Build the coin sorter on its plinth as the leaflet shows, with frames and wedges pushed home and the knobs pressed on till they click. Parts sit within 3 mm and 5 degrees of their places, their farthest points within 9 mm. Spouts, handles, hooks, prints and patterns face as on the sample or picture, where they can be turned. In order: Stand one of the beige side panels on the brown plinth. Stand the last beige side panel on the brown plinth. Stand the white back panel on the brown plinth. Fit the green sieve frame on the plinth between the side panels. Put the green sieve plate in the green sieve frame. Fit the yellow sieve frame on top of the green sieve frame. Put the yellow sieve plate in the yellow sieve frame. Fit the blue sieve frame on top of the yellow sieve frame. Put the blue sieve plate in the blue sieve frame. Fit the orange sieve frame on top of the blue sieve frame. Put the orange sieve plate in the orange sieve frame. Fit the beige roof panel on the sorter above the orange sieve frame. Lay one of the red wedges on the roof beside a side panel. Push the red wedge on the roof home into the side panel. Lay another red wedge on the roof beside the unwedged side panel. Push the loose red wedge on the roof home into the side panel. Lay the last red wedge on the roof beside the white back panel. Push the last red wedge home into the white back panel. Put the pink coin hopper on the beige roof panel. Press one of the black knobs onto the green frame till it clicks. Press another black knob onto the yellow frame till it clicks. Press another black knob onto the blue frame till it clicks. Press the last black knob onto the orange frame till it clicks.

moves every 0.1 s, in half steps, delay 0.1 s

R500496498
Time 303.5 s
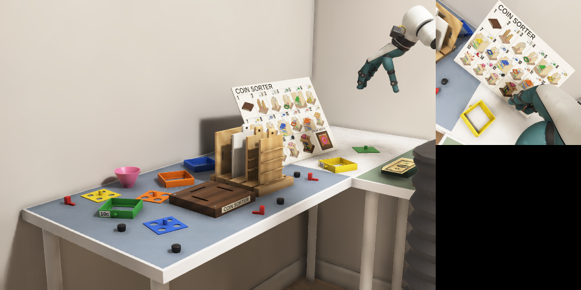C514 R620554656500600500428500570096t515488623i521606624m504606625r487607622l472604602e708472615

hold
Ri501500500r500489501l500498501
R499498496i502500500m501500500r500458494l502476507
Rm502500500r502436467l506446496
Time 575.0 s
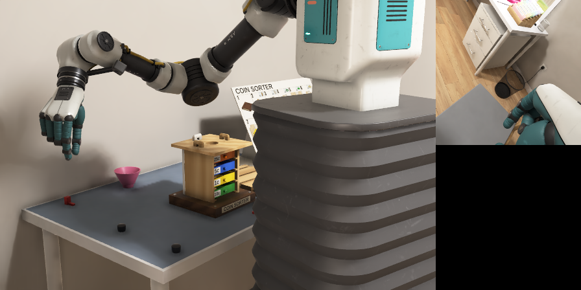C514 R418569518500600499491499400011t515528624i515565626m506543574r490540566l478539560e479541586

B509495523
B504498511
hold
hold
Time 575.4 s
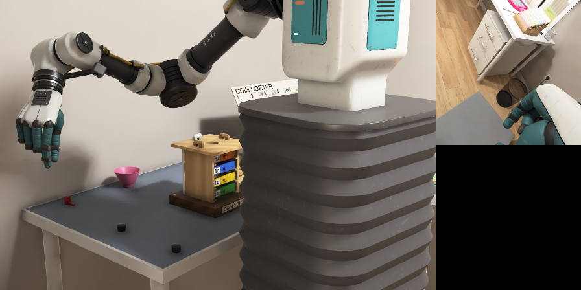C514 R414569509500600499497499400011t515528624i515565626m506543574r490540566l478539560e473541582

hold
hold
hold
hold
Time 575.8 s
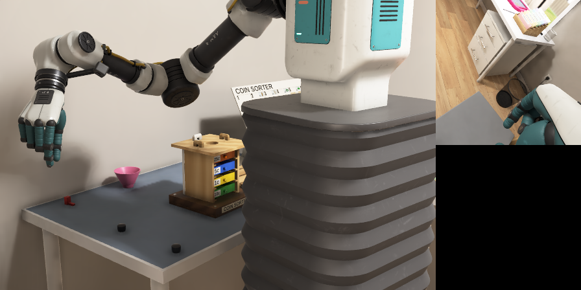C514 R415569510500600499497499400011t515528624i515565626m506543574r490540566l478539560e473541582

hold
hold
R501500506500506502500
R498506517502512501500
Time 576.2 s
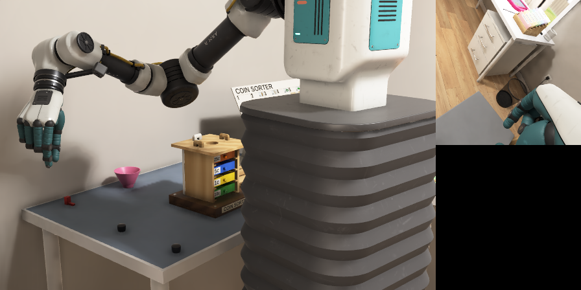C514 R415569510500600499497499400011t515528624i515565626m506543574r490540566l478539560e474541583

R495514532504522501500
R491518541504530501500
R491522549505534503500
R490524552505536505500
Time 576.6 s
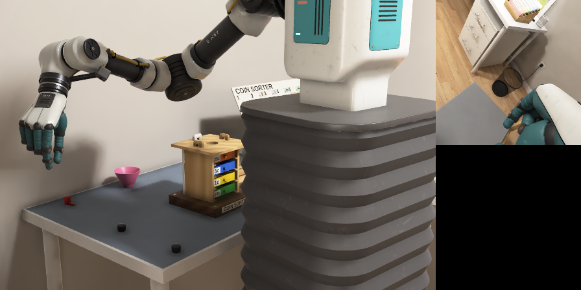C514 R413572515499600502483502401011t515528624i515565626m506543574r490540566l478539560e475537589

R490524552507538504500
R490524552507538504500
R488524552507538502500
R488526552505538503500
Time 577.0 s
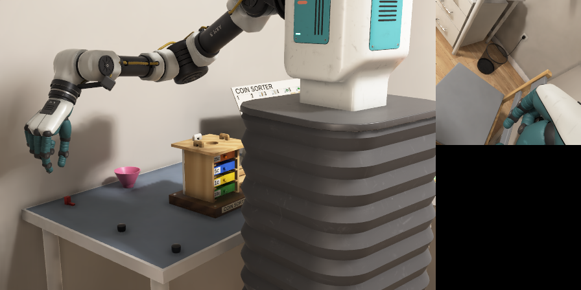C514 R411577527498600507458505409011t515528624i515565626m506543574r490540566l478539560e479528601

R488526552505538505500
R488526554507538504500
R488524552507538502500
R488524552507540502500
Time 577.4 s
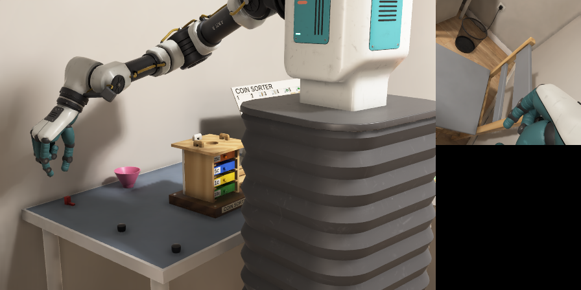C514 R408583538498599511435507424011t515528624i515565626m506543574r490540566l478539560e481520608

R488526552507540502500
R488526552507538502500
R488526554507538504500
R488524554507538504500
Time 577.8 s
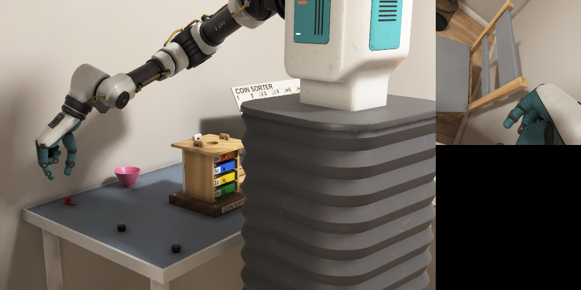C514 R405589549500599516417509445011t515528624i515565626m506543574r490540566l478539560e483520609

R488524552507540504500
R488524552507540502500
R488526552507538502500
R486526553507538502500
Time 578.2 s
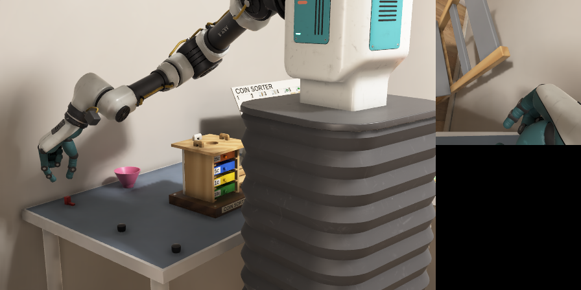C514 R403595562503598520404509474011t515528624i515565626m506543574r490540566l478539560e488529607

R486526553507538504500
R488524552509538504500
R488524554509538504500
R486524553507538502500
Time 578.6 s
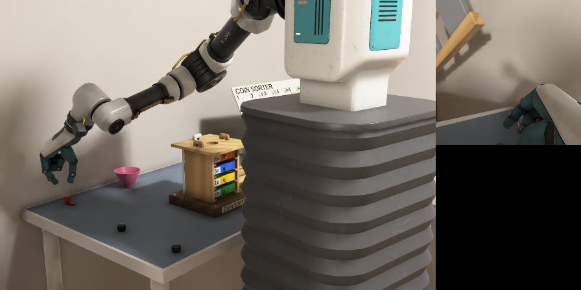C514 R400600572506597523400507498011t515528624i515565626m506543574r490540566l478539560e490535603

R486526553507538502500
R488526552507538504500
R488524552507538504500
R488522552507536504500
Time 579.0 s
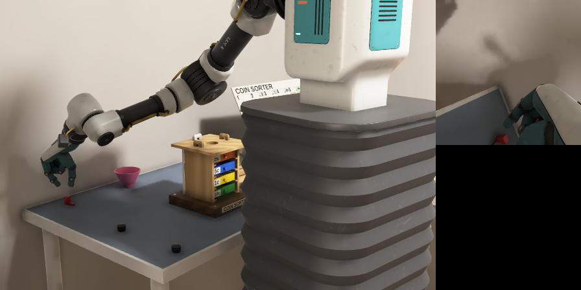C514 R397606584511596525403505525011t515528624i515565626m506543574r490540566l478539560e490542597

R487522550507536502500
R488522546507532502500
R490514535505524503500
R495508522504516501500
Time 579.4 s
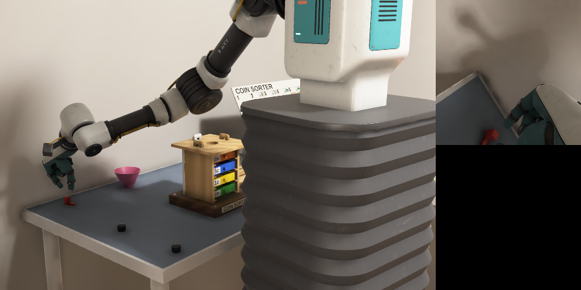C514 R395611594516595525412502548011t515528624i515565626m506543574r490540566l478539560e487547589

R498500511502508501500
hold
hold
R501496498
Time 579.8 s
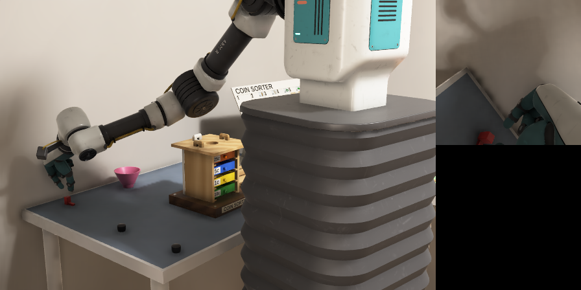C514 R394613598517595526416500555011t515528624i515565626m506543574r490540566l478539560e485548586

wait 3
R501496498
hold
hold
R503506497500502500500
R505518497
R505526497
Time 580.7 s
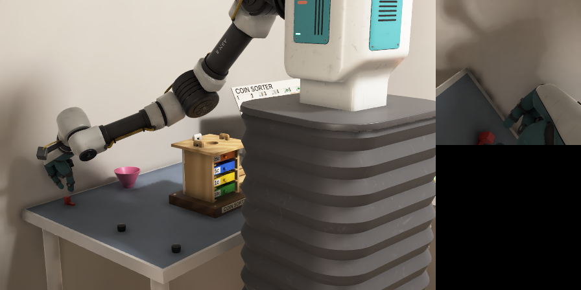C514 R394613598517595526417500555011t515528624i515565626m506543574r490540566l478539560e485548585

R502526500
R502522500
R501518498
hold
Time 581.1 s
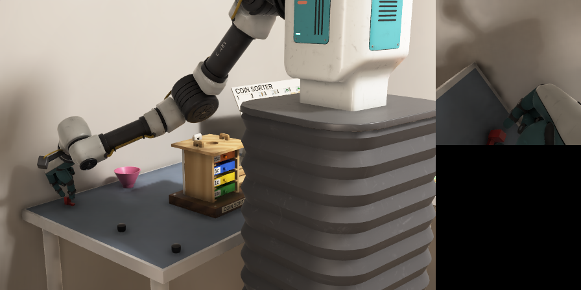C514 R394619597517595525417500556011t515528624i515565626m506543574r490540566l478539560e485550581

R501502498
hold
Rt500504500i501494500
hold
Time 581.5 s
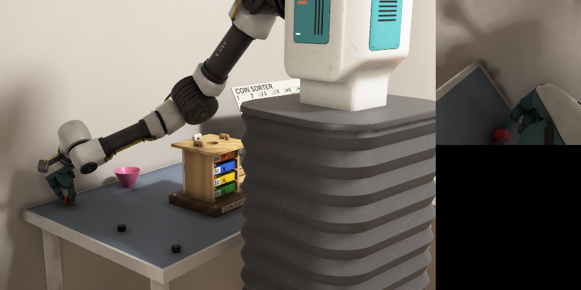C514 R394621597517595525417500555011t515528624i515565626m506543574r490540566l478539560e485551580

Rt500504500i501494500
Rt499504500i500494500
Ri500494500
Rt500504500i501494500
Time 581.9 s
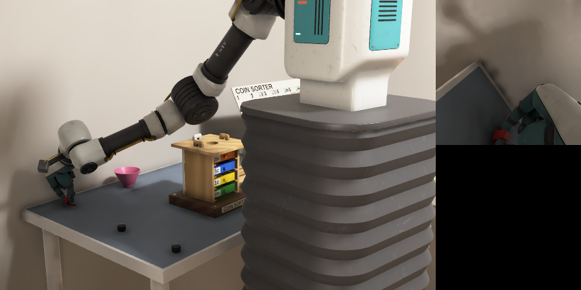C514 R394621597517595525417500555003t515533624i516558626m506543574r490540566l478539560e485551580

Rt501502499i501496498l501500499
Rt501507498i501493497m500500497r500500497l501500498
Rl501500497
Rt501509498i501492498m500500497r500500497
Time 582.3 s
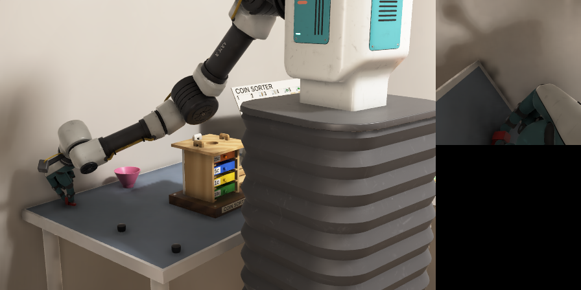C514 R394621597517595525417500555002t515533624i516556626m506543574r490540566l479539559e485551580

Rm500500497r500500497l500500497
Rm500500497r500500497
Rt501507498m500500497r500500497l500500498
Rm500500497r500500497l500501498
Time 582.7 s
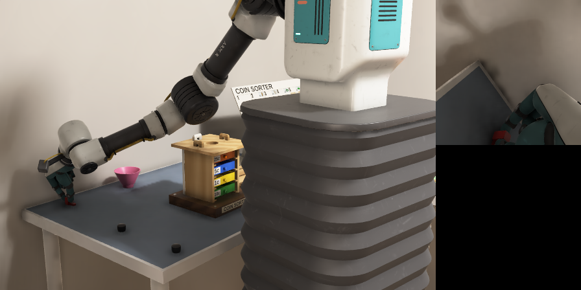C514 R394621597517595525417500555001t515534624i516556626m506544569r490540561l479539555e485551580

R502488500
R501472498m500500497r500501498l500501498
R501452496
R500436492500496500500
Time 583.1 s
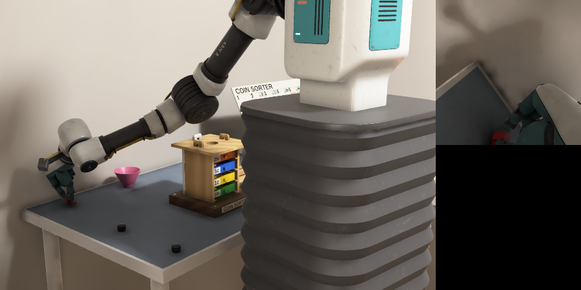C514 R394619597517595525417500555002t515533624i516556626m506544567r491540559l479540553e485550581

R497434480500490500500t501508498m500501499r499501499l500501499
R492442467500480500500
R488446451500472500500
R486444442500466500500
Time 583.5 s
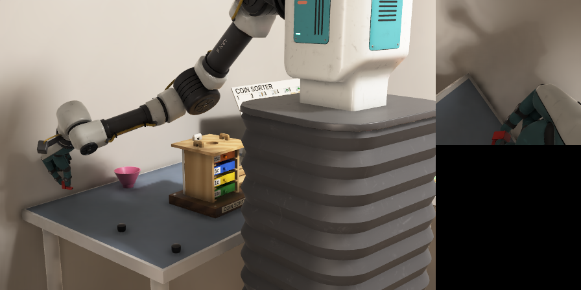C514 R393607594515595527413500549002t515533624i516556626m506544565r490541558l478541552e486546589

R485440436500462500500
R485440436500462500500
R485438436500462500500
R485440436500462500500
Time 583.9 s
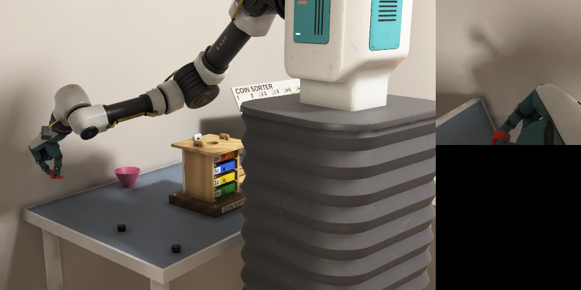C514 R390596582507595530403499526002t515533624i516556626m506545565r490541557l478542552e485543592

R485442438500464500500
R484444442500466500500
R488454451500472498500
R492466465500478500500
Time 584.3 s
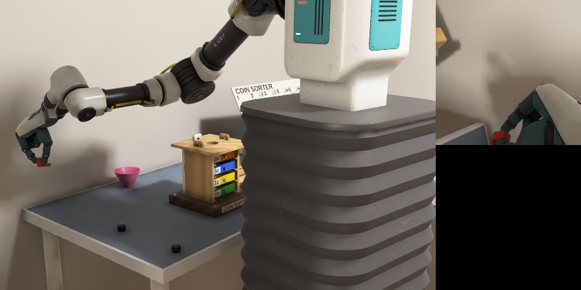C514 R386585569500595531400500500002t515533624i516556626m506545565r490541557l478542552e482540593

R497478478498488500500
hold
R501494498
R502496500500500500500
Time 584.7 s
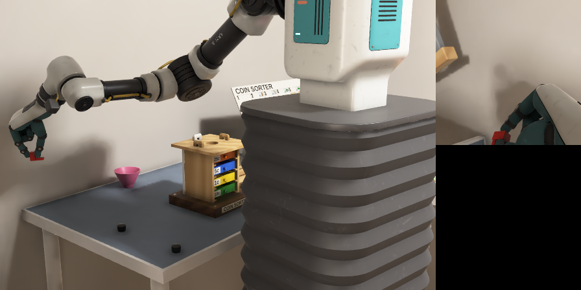C514 R385580564497595530401500490002t515533624i516556626m506545565r490541557l478542552e481539593

hold
R501498498
B498502495
B496505485
B493508474
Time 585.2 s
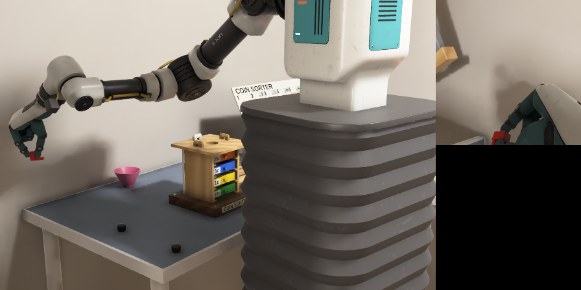C514 R386581566497595530400500491002t515533624i516556626m506545565r490541557l478542552e483539594

B490511464
B487514455
B484517446
B483520439
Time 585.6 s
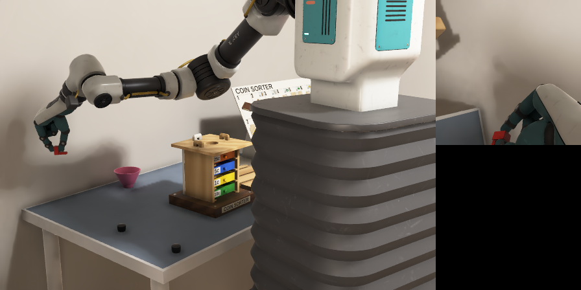C514 R398580582500595531400500501002t515533624i516556626m506545565r490541557l478542552e497539600

B482522432
B480524427
B479525423
B479525422
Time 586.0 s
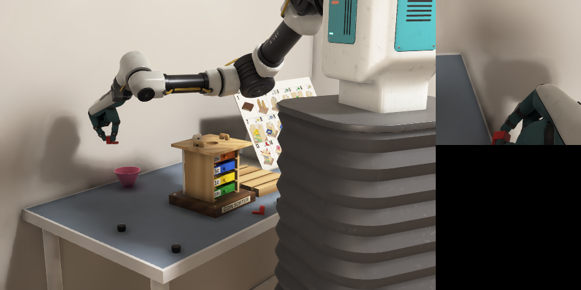C514 R432580613507595529403500524002t515533624i516556626m506545565r490541557l478542552e537539608

B479525422
B479525422
B479525425
R500498498502500500500 B480523429
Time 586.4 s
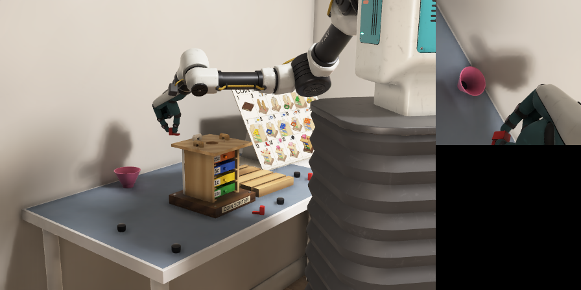C514 R469580634513595527410500544002t515533624i516556626m506545565r490541557l478542552e565539607

B482521435
R498498499 B484519441
B486516450
B489513458
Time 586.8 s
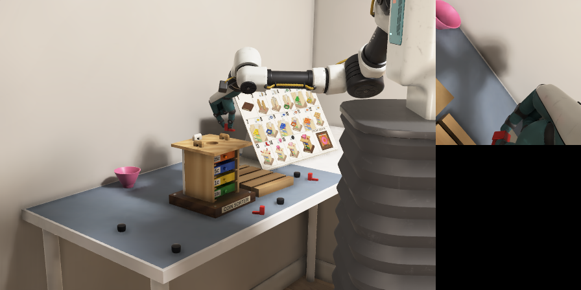C514 R508580646518595525421499561002t515533624i516556626m506545565r490541557l478542552e597539600

B491510467
B494507478
B496504489
hold
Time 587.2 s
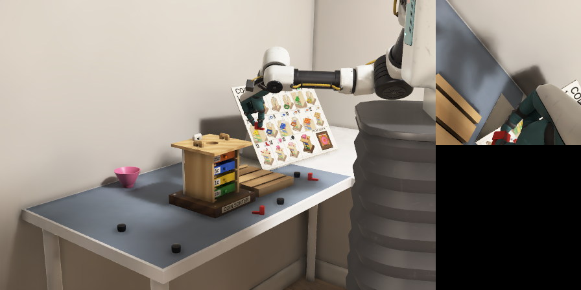C514 R528580649521595523428499569002t515533624i516556626m506545565r490541557l478542552e612539594

hold
hold
hold
hold
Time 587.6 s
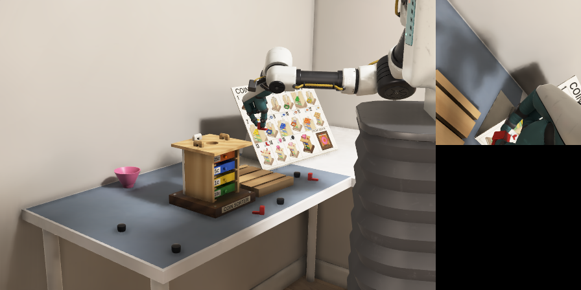C514 R529580649521595522428500570002t515533624i516556626m506545565r490541557l478542552e613539594

hold
hold
hold
hold
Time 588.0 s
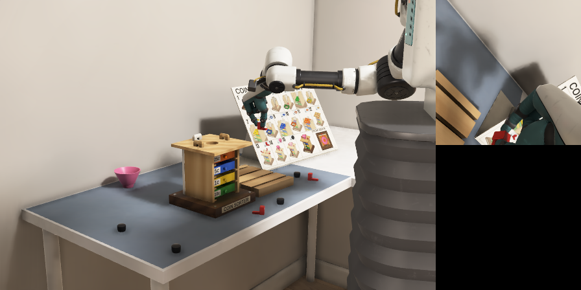C514 R529580649521595522428500570002t515533624i516556626m506545565r490541557l478542552e613539594

R496482491500496500500
R490464482500490500500
R480440470500482500500
R474422461500476500500
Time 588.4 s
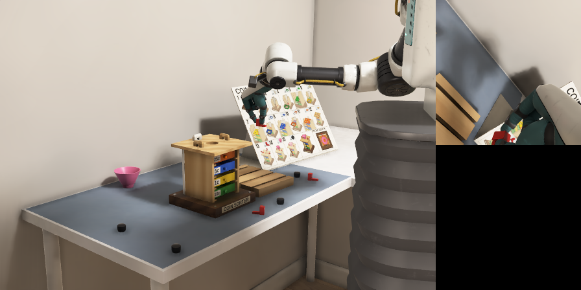C514 R528576647520595523425500566002t515533624i516556626m506545565r490541557l478542552e614537595

R468408452500470500500
R463404447498466500500
R460410444498462500500
R459418440498460500500
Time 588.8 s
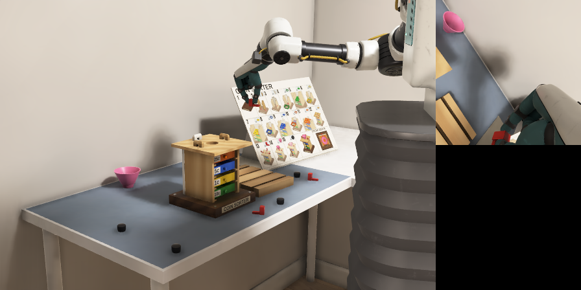C514 R520556637514595528411500545002t515533624i516556626m506545565r490541557l478542552e615522604

R458428438498460500500
R457438440498462500500
R457450442498462500500
R455460441500460500500
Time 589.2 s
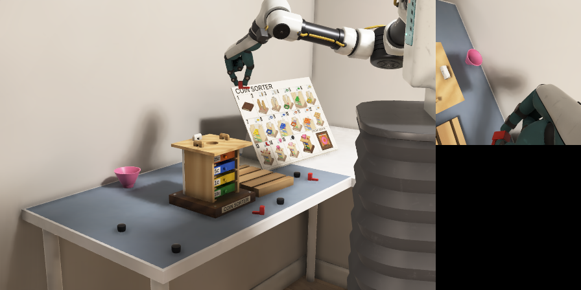C514 R513545626506595529403500522002t515533624i516556626m506545565r490541557l478542552e611521605

R457470440500460500500
R457480440499462502500
R459490442499462502500
R459500442500462500500
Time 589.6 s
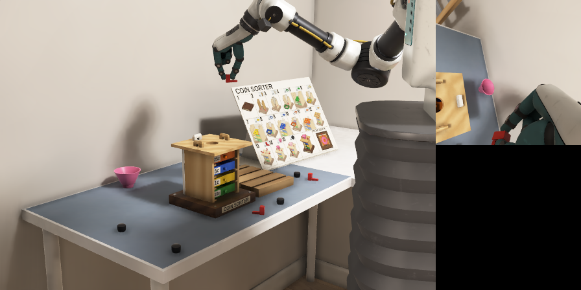C514 R504540614497596529400499495002t515533624i516556626m506545565r490541557l478542552e599532599

R459512442500460500500
R459520442498460500500
R459530442498462500500
R459542442500462500500
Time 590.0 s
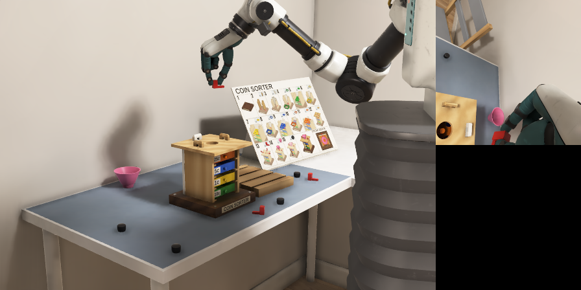C514 R495543603489596527406499467002t515533624i516556626m506545565r490541557l478542552e588540591

R459552442500462502500
R461562441500460502500
R461574441500460500500
R462582445500462500500
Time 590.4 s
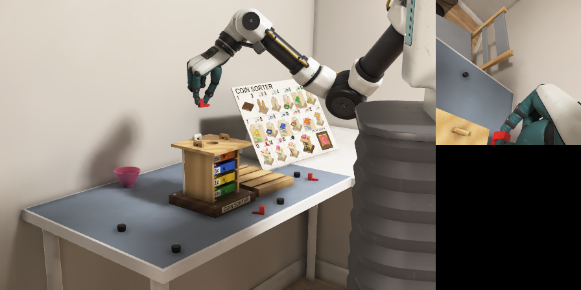C514 R485557590481596522420498440002t515533624i516556626m506545565r490541557l478542552e577550576

R466584451500468500500
R474578459500472502500
R483560473500482502500
R494542485500492500500
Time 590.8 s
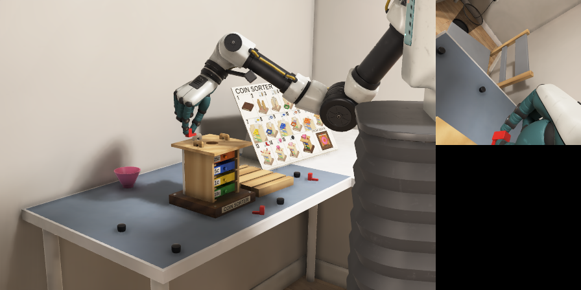C514 R479572582477596518433498426002t515533624i516556626m506545565r490541557l478542552e573553568

R501520494
hold
hold
hold
hold
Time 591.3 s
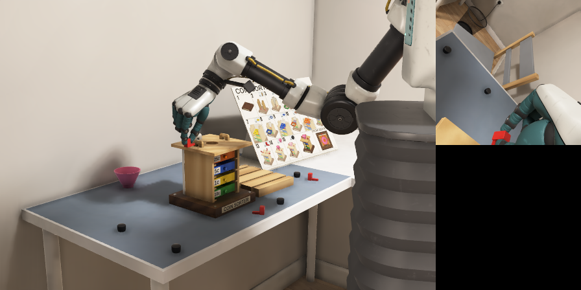C514 R479576581477596518434498425002t515533624i516556626m506545565r490541557l478542552e573555565

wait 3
R507502502500500502500
R512508505503500503500
R513508509
R512504507
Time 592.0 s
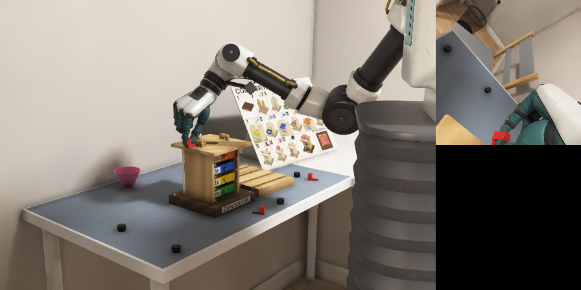C514 R480577582476595518434498425002t515533624i516556626m506545565r490541557l478542552e575555566

R510500506
R507498504
R505496503
hold
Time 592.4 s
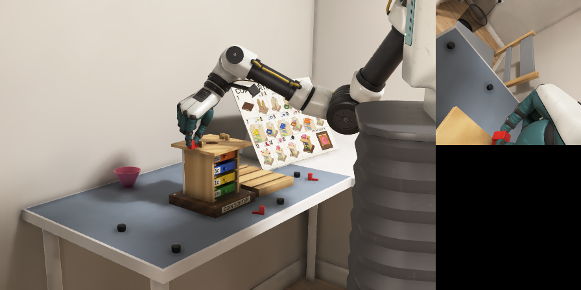C514 R481578584476595519434498425002t515533624i516556626m506545565r490541557l478542552e577555568

hold
hold
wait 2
R502498500
hold
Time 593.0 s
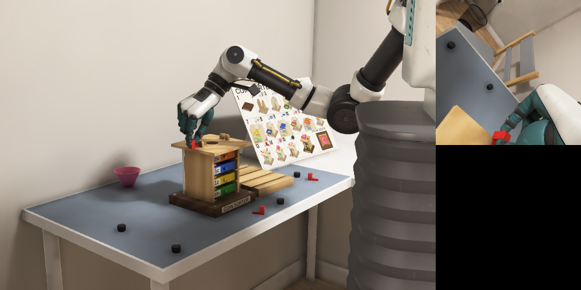C514 R481578584476595519434498425002t515534624i516556626m506545565r490541557l478542552e578555568

hold
Rt502512496i502488495r500501500
Rt502514496i502486495m500500501l500499501
Rt501505499i501495499m500500501r500500501l500500501
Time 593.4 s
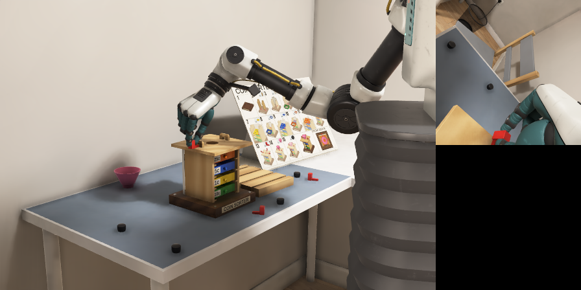C514 R482578584476595519434498425001t515534624i516556626m506545565r490542557l478542552e578555568

Rt500498500i500501500m500500499r500499500l500501500
Rt500496500i500503500m500500499l500501499
Rt500494500i500505499
hold
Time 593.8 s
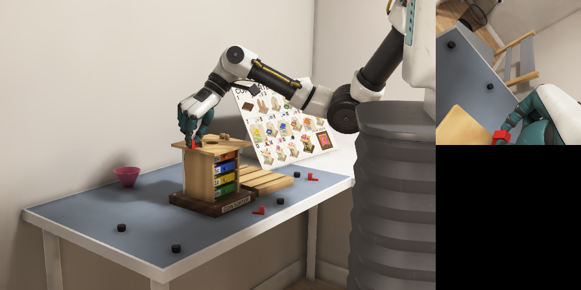C514 R482578585476595519434498425005t515532624i516559626m506545564r490541558l478542552e578555568

Rt500499500i499503500
hold
R501494498
R501484498
R501476498498500500500t500495500i500507499m500500502r500500502l501499502
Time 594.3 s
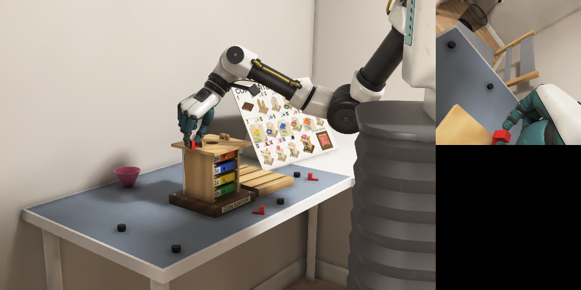C514 R482578585476595519434498425009t515530624i515563626m506545564r490541557l478542552e578555568

R505476503494500501500t500483500i500518499m500498504r500499504l500499503
R509482510490498500500t500473500i500528499m500498505l501498505
R512490516488498501500m500500506
R514494517484498500500m500501506r500500502
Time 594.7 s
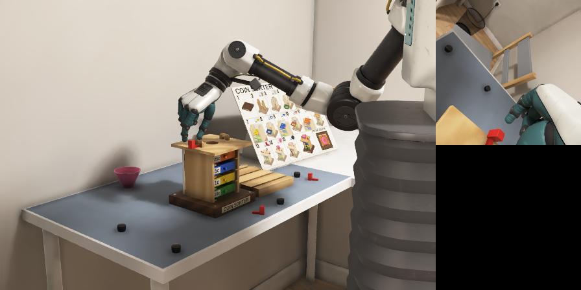C514 R482575585476596515434495425030t515516625i515579625m506543568r490540561l478541555e578553572

R516498517482498500500r500500502l500500502
R515498519484498500500r500500502
R512498516485500499500r500500502l500500502
R511498510488500501500r500500502
